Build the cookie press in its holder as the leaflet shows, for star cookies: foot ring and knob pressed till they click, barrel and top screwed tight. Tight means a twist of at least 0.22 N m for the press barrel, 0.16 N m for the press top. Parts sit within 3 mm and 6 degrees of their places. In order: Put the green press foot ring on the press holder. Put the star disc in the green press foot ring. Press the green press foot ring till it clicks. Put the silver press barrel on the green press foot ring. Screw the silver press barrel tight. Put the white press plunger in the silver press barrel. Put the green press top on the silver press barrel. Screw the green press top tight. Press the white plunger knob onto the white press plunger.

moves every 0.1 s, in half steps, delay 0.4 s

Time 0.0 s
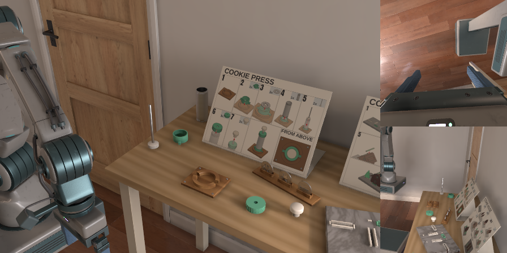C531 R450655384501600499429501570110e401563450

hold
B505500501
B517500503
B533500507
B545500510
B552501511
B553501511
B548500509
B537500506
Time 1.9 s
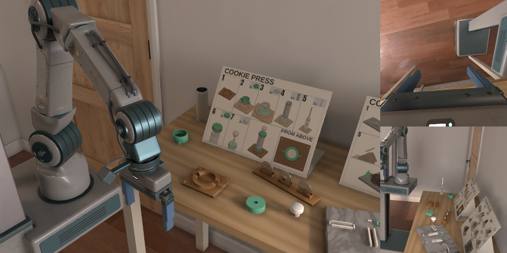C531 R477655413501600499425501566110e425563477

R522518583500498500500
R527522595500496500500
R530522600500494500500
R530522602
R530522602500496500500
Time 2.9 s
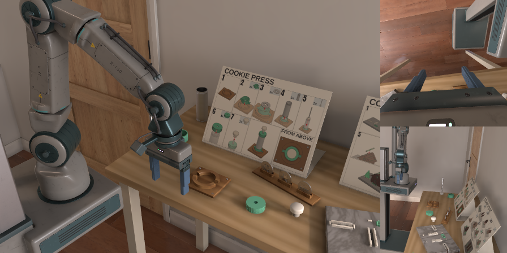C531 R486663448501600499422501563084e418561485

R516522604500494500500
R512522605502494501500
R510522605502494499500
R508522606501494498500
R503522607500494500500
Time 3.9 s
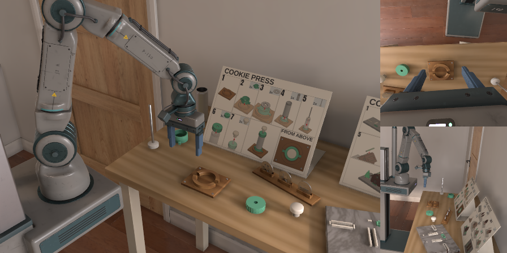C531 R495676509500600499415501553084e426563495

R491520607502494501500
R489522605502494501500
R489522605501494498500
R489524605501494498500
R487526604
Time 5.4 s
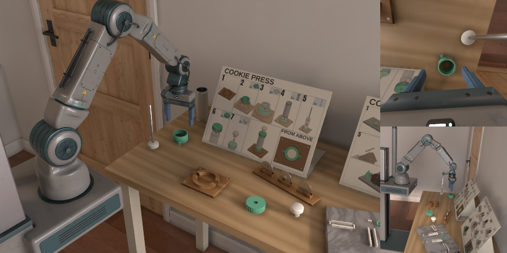C531 R487698585500600499409500542084e446581533

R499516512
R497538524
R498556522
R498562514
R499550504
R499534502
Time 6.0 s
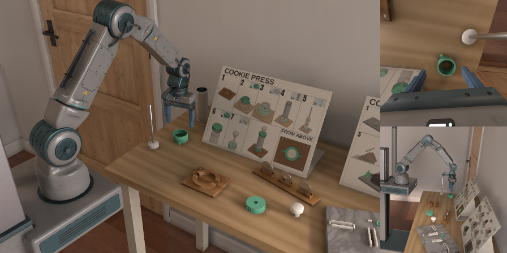C531 R487700586500600500409500541084e447583534

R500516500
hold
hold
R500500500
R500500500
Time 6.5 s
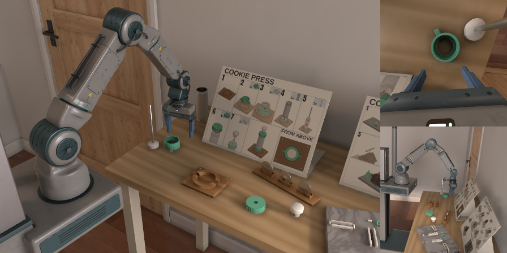C531 R487714590500600500409500541084e451591541

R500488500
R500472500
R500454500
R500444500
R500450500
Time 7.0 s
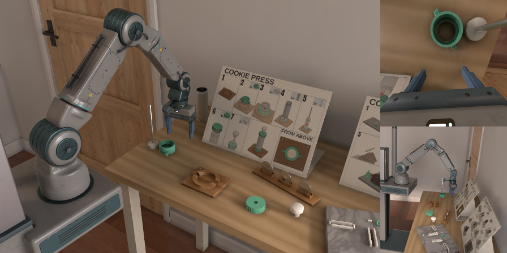C531 R487715590500600500409500541084e452591542

R500466500
R500482500
hold
hold
R499480498500510500500
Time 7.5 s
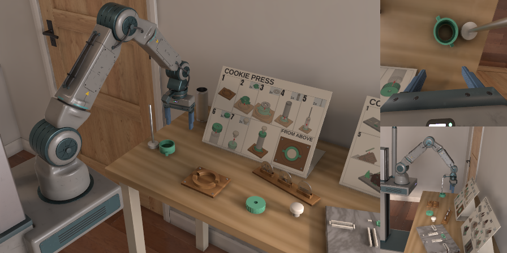C531 R487703590500600500409500541084e448585537

R496462493500522500500
R483464472501536498500
R468480452498550499500
R462506444498558499500
R462530444500562500500
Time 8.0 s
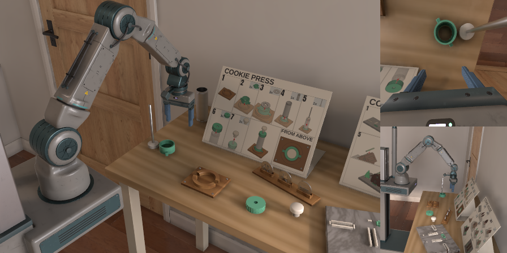C531 R487700590499600500410500544084e446584536

R465550447500562500500
R469558454500560500500
R481564472500546500500
R493562490500530500500
R499548498500516500500
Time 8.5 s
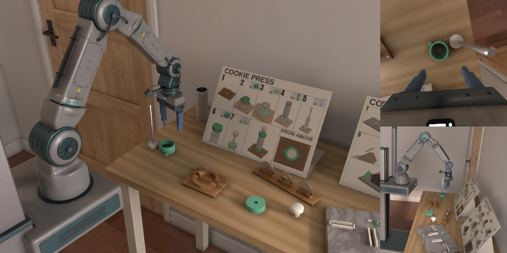C531 R479698578500600500440500580084e438576531

R500530500
R500514500
hold
hold
hold
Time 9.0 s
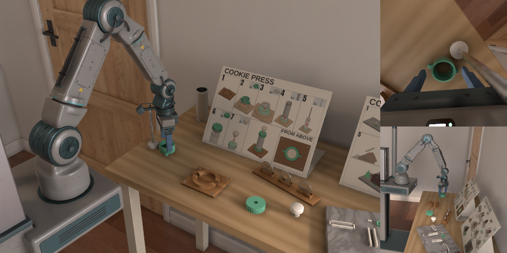C531 R475712571500600500473500596084e440581537

R500500500500500500460
R500500500500500500460
R500500500500500500460
R500500500500500500490
R500500500500500500490
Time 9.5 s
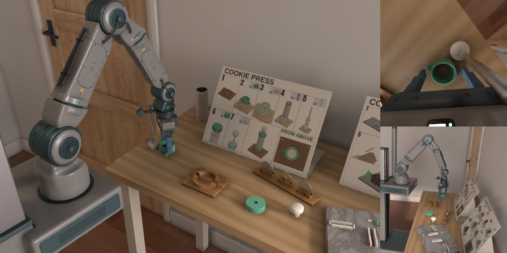C531 R475715571500600500473500596083e441582538

R500498500500500500490
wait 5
R501482498500498500500
R507464491500494500500
R521454469500484500500
R538452444500474500500
R550460427499466502500
R556470418499460502500
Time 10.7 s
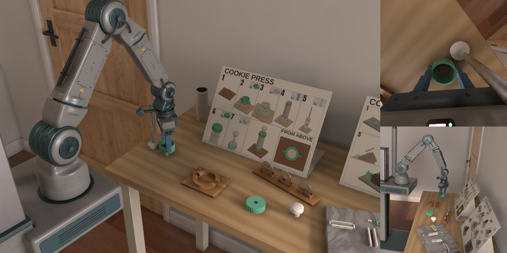C531 R475714571500600500473500596057e440581537

R559478415500456500500
R560482413500454500500
R560486413500452500500
R562488413500452500500
R560492413500454500500
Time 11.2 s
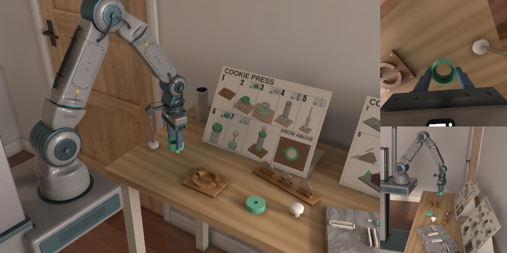C531 R485703556500600500449500586057e442575523

R557500414500458500500
R553510423500466500500
R542520439500474500500
R527526464501484498500
R510524486498492499500
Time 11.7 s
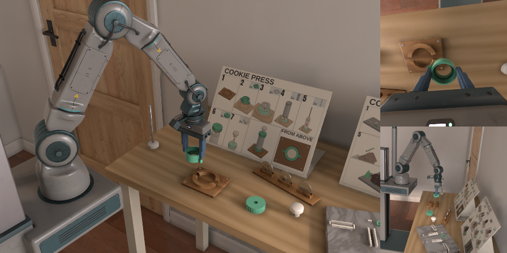C531 R502699532500600500417500556057e450574508

R502514499498496499500
hold
hold
hold
R496506505
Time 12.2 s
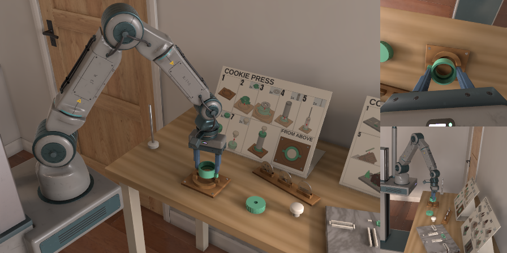C531 R512704519500600500407500537057e458578501

R493514509
R493518509
R495516505
R498514501500498500500
R498512501
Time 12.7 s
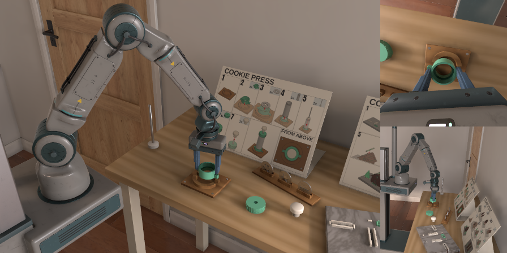C531 R511705519500600500407500536057e458578502

R500514500
R500516500
R500510500
hold
hold
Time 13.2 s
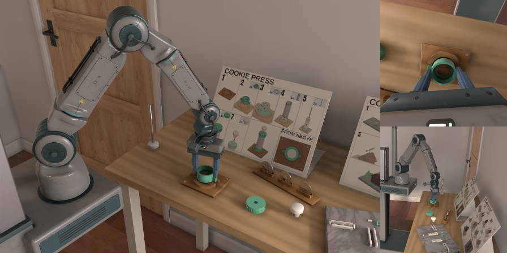C531 R510709520500600500407500536057e461580503

R500508500
R500516500
R500518500
R500520500
R500522500
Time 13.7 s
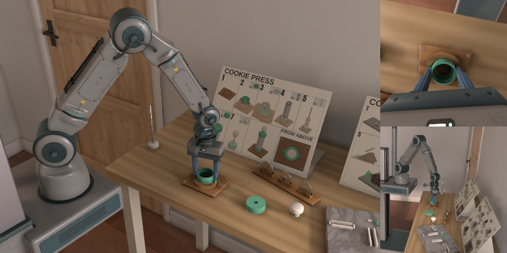C531 R510712520500600500407500536057e462581503

hold
R500512500
R500506500
hold
hold
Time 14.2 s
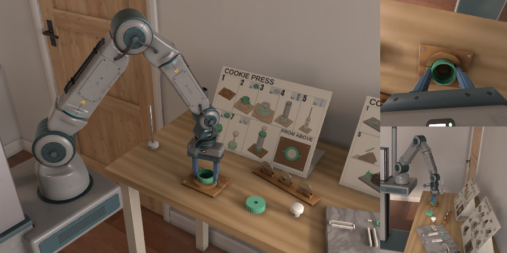C531 R510713521500600500407500536058e463582504

R500500500
R500494500
R500492500
hold
hold
R500492500500498500513
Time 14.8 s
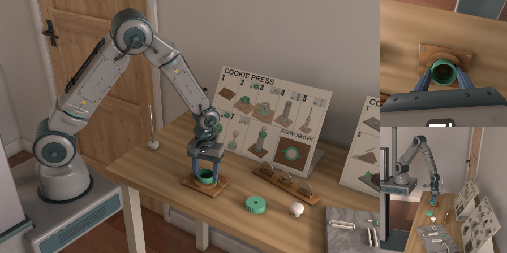C531 R510713521500600500407500536057e463582504

hold
hold
hold
hold
hold
R500482500502502501500
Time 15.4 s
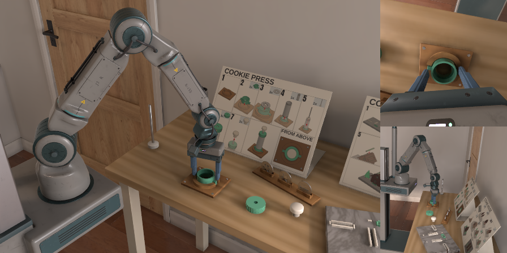C531 R510712521501600500407501536070e462581504

R507462498504504499500
R533452493509510496500
R566456487514516494500
R592468482522520489500
R605480480527524487500
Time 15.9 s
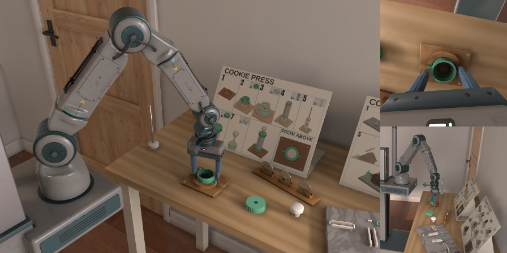C531 R511709521500600501407500536070e461581503

R610490477528528483500
R614496478526528480500
R612496478526526480500
R610496477524526480500
R602496477519522483500
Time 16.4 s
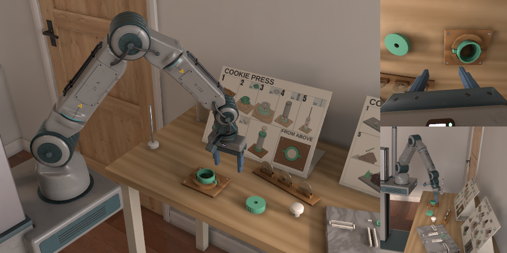C531 R532700516511598518415500552070e463581492

R588498481514518485500
R562498486509512490500
R538500490504506493500
R518500497
R504500501
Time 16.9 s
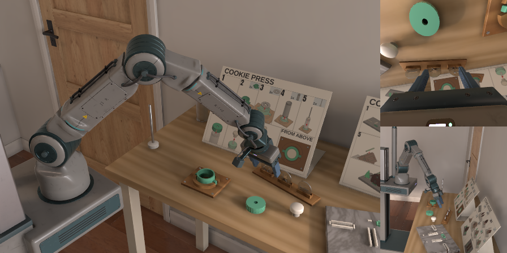C531 R561699510532589532429500570070e473591479

hold
hold
hold
hold
R507512506493502509496
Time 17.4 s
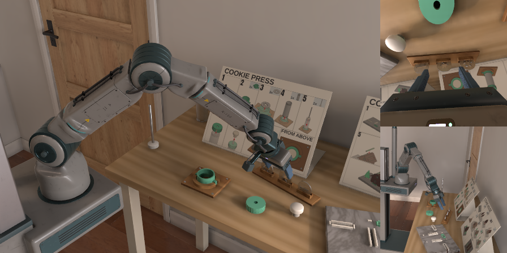C531 R568699509537587534432500573070e477596476

R511524511484502518500
R516536517475500530500
R518538516467500536500
R524538519468502533500
R525536522477502523500
R520528518489500511500
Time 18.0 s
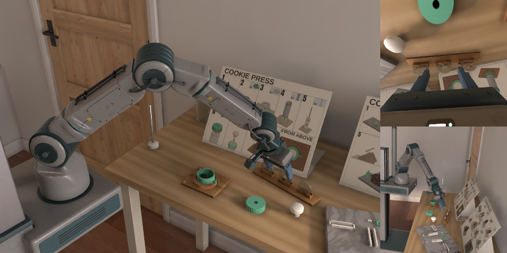C531 R569702510531591529432500574066e479598483

R515518513495500503500
R508510508
hold
hold
hold
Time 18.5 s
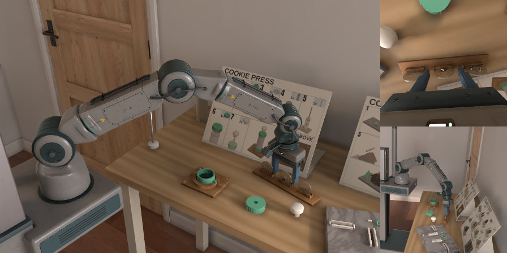C531 R575711515508599508432500574066e490617501

R500500500500500500478
hold
hold
hold
hold
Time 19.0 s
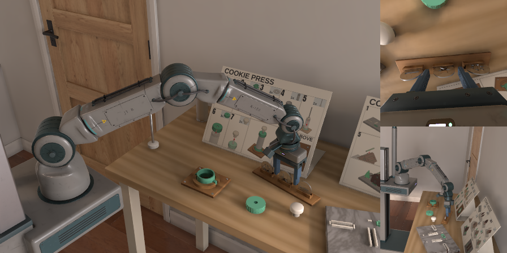C531 R576712516508599507433500574066e491619502

R498498499500500500495
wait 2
R500500500
hold
R500490500
R500470500
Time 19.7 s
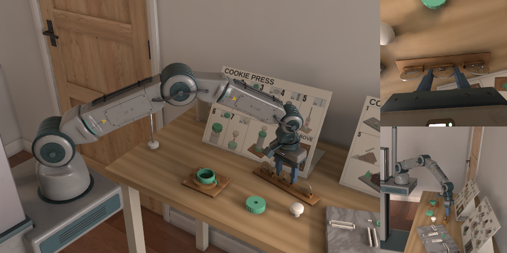C531 R576712516508599507433500574047e491619502

R487450501505490495500
R465436505513474489500
R440442506521462483500
R420462511528452481500
R411482514532448482500
R411488514533446484500
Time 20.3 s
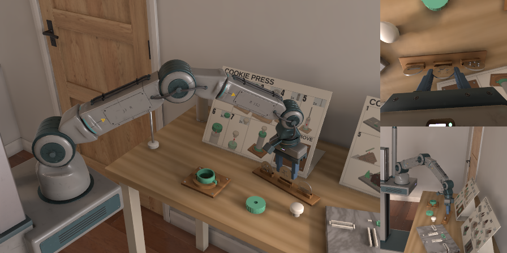C531 R575707517509599508430500572047e489614501

R413492513536446489500e471492380
R413494513538446492500
R412496511539446494500
R410494510540446499500
R406496509541446503500
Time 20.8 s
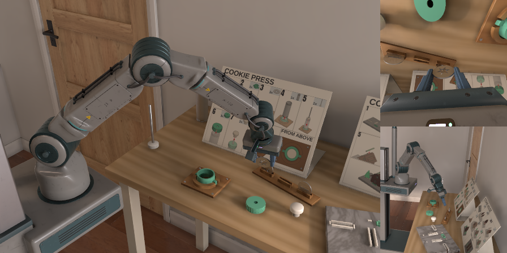C531 R555697519515591538407500536047e475594480

R402502508540446507500
R403510506535448510500
R408520503530454513500
R429528501524464511500
R461530499514478508500
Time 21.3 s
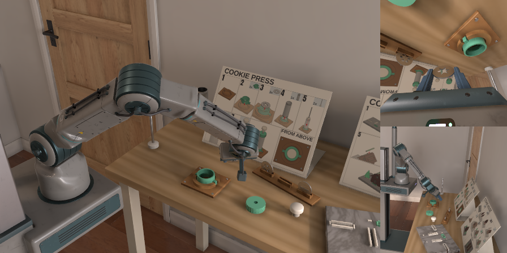C531 R533696521495575566400500492047e472601452

R485522500507490504500
hold
R500502500
hold
hold
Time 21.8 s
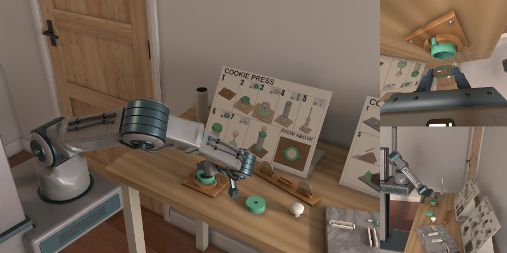C531 R510702522459553575412500452047e476615442

R498516501500498500500
R496528501500496500500
R498526501
R498514499
R498506499
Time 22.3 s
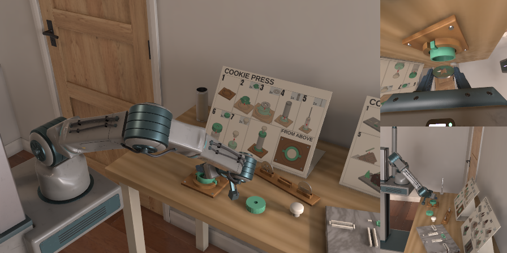C531 R510703522458551575413500451047e476617442

hold
hold
hold
R500498500500500500514
hold
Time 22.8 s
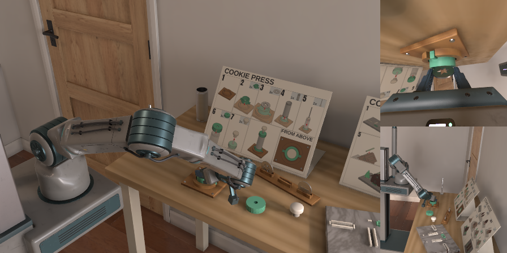C531 R509708522457551574414500450047e478620442

R500500500
hold
R499496502496500499500
R499490504489500495500
R499486504477500487500
R499486502464500480500
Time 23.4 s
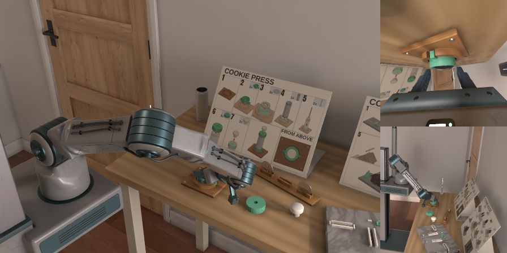C531 R509708522457551574414500450061e478620442

R500486500456500473500
R501488498452500472500
R501486496452500472500
R503486497455500475500
R503486497466500480500
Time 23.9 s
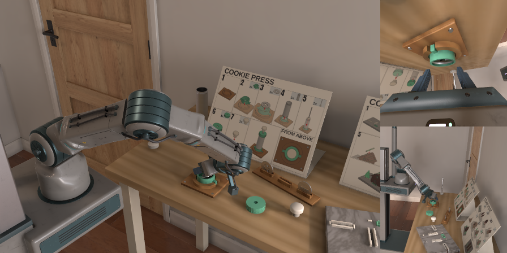C531 R509705523462566564414500450061e476608449

R502488499479500488500
R501492498488500492500
hold
hold
hold
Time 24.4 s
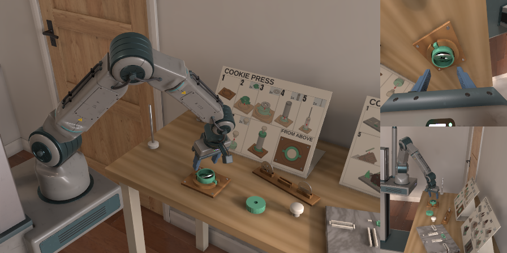C531 R509702523482593532413500450061e466586471

R504510495491502495460
R505518489480504490460
R506524487471506486460
R508524486466508482478
R508520488471506486500
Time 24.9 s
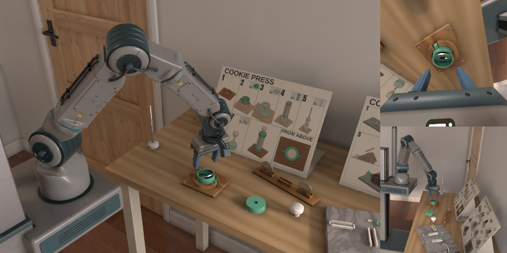C531 R509701522485595527413501450061e464583474

R504516493482504491500
R502516494491502495500
R501516498
R499514502
R500516500
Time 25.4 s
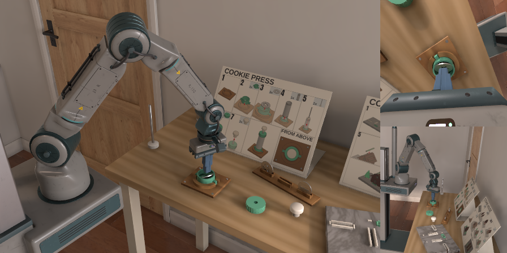C531 R511706519497600506411500454000e463580489

hold
hold
R501510498
R501506498
R502506494
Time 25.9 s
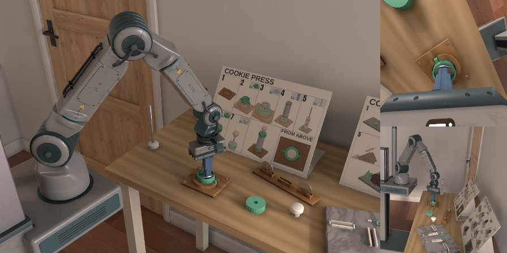C531 R511709519500600500411500455000e464581493

R502504492
R505504491
R506504487
R506506487
R506506485
R506508487
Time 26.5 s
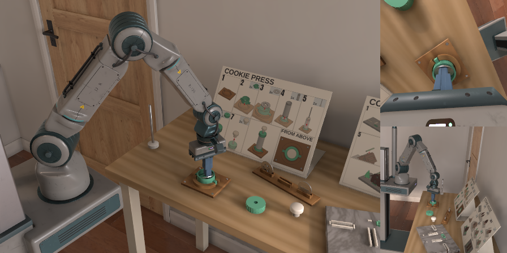C531 R511709519500600500411500455000e464581492

R506508485
R506508485
hold
R500500500
hold
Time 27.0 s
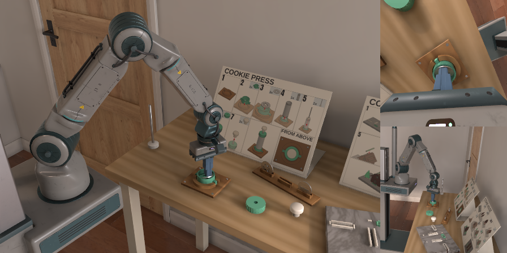C531 R512709518500600501411500455000e464581491

R499498504500500500540
R499482504500500500540
R498462508500500500540
R491444526500502500534
R484436550
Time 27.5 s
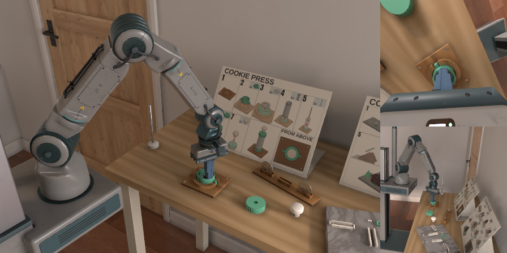C531 R513710516500600500410500456000e464582491

R476438570500502500500
R472442579500504500500
R469448587500504500500
R471452587500504500500
R471454589500506500500
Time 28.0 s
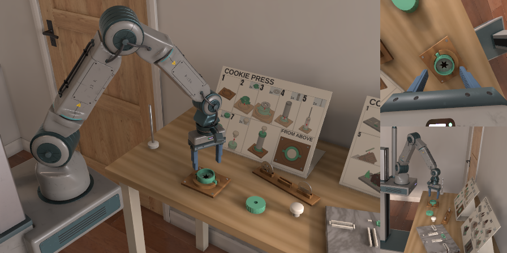C531 R511699522500600500410500456074e457576493

R472456592500506500500
R475460595500504500500
R481464598500504500500
R488466601500504500500
R494470602500504500500
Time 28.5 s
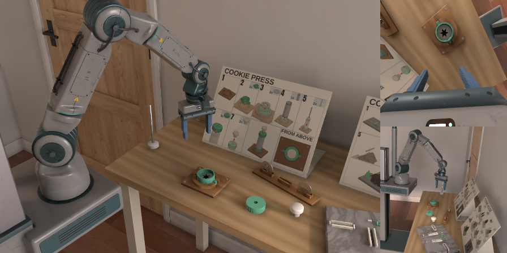C531 R502684545500600500408500460074e448572501

R500476602500506500500
R506480604500506500500
R512484605502504501500
R518488605502504501500
R525494603500504500500
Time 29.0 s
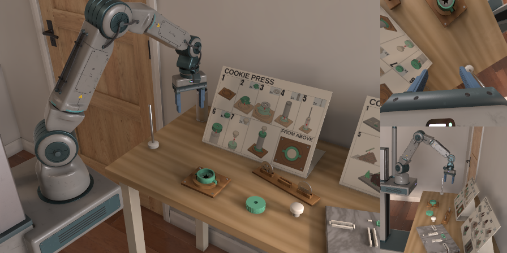C531 R498674572500600500407500464074e448574512

R529498604500504500500
R529504604501504498500
R530508600502504499500
R525518588
R522530571500502500500
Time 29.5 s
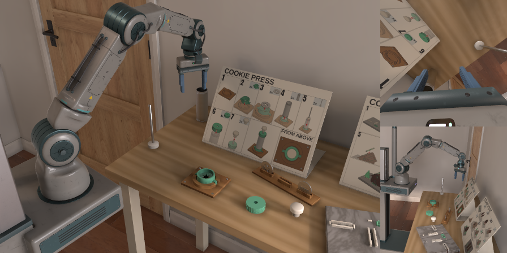C531 R501670601500600499405500468074e456586530

R513532541501502498500
R506526516
R502510501
R502504501
hold
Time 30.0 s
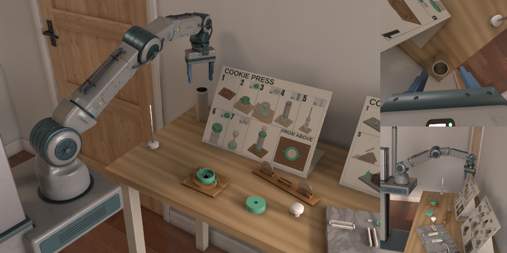C531 R507673624499600500404499471074e461610551

hold
R501518498
R502540501
R502558501
R502560501
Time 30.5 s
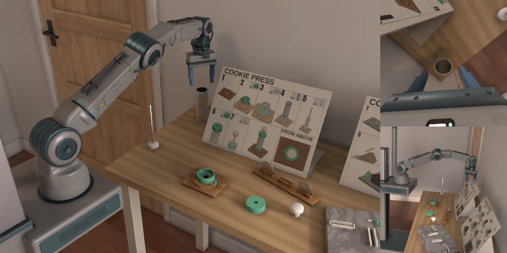C531 R508678628500600500404500471074e461614553

R501548498
R500532500
R498514499
hold
R500498500
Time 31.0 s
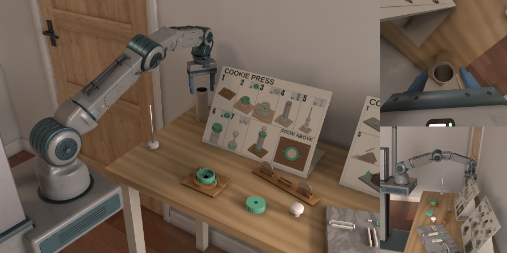C531 R509688628500600500404500471074e463616554

hold
R500500500499500502460
R500500500500500500460
R500500500500500500460
R500500500500500500490
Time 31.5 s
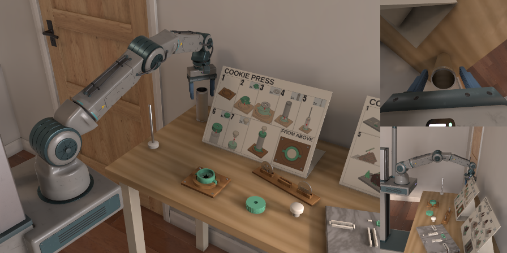C531 R509693628500600500404500471074e463617554

R500500500500500500490
R500500500500500500490
hold
hold
hold
